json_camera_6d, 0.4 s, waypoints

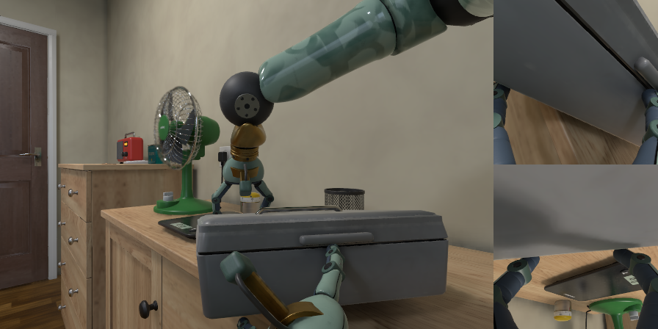R -8 77 407, -5 90 43, -99 0 -12, 51, tips 0 -31 96, 0 31 97. L 36 109 235, 2 6 100, 78 -63 2, 83, tips 0 51 95, 0 -50 97. Head -40 0. Camera 955, 0 -100 0
{"right": {"position": [-0.008, 0.077, 0.407], "rotation": [0.106, 0.428, -0.898, -0.993, 0.003, -0.115], "gripper": 0.051, "thumb": [0.000, -0.031, 0.096], "index": [0.000, 0.031, 0.097]}, "left": {"position": [0.036, 0.109, 0.235], "rotation": [-0.629, -0.774, 0.064, 0.777, -0.629, 0.023], "gripper": 0.083, "thumb": [0.000, 0.051, 0.095], "index": [0.000, -0.050, 0.097]}, "head": [-0.700, 0.001]}

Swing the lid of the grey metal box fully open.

{"right": {"position": [-0.007, 0.076, 0.410], "rotation": [0.101, 0.429, -0.898, -0.994, 0.001, -0.112], "gripper": 0.050, "thumb": [0.000, -0.031, 0.096], "index": [0.000, 0.030, 0.097]}, "left": {"position": [0.030, 0.100, 0.230], "rotation": [-0.538, -0.843, -0.020, 0.832, -0.534, 0.153], "gripper": 0.083, "thumb": [0.000, 0.055, 0.094], "index": [0.000, -0.050, 0.097]}, "head": [-0.701, 0.002]}
